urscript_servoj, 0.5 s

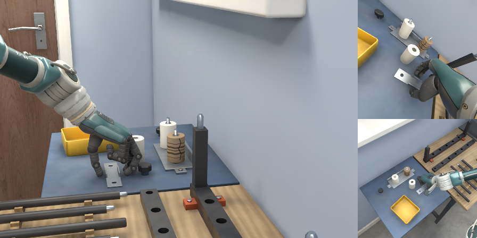R joints 23 109 -46 135 46 -49 80, 383 -372 814, -1 0 -100, 93 -36 -1, 42, tips 15 18 124, 23 75 125, 6 75 125, -10 41 60, -22 40 54. Torso joints 563. Base. Camera 10 -1204 1197, 52 80 -29, 84 -54 0
servoj([0.4072, 1.8973, -0.7959, 2.3574, 0.8097, -0.8487, 1.3907])
rq_move(144)
set_thumb([0.015, 0.018, 0.124])
set_index([0.023, 0.075, 0.125])
set_middle([0.006, 0.075, 0.125])
set_ring([-0.010, 0.041, 0.060])
set_little([-0.022, 0.040, 0.054])
set_torso([0.563])
set_base([0.000, 0.000, 0.0000])

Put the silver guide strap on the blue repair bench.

servoj([0.4198, 1.9254, -0.7623, 2.3700, 0.8712, -0.8618, 1.3711])
rq_move(134)
set_thumb([0.015, 0.017, 0.124])
set_index([0.023, 0.078, 0.125])
set_middle([0.006, 0.078, 0.125])
set_ring([-0.010, 0.041, 0.065])
set_little([-0.021, 0.039, 0.060])
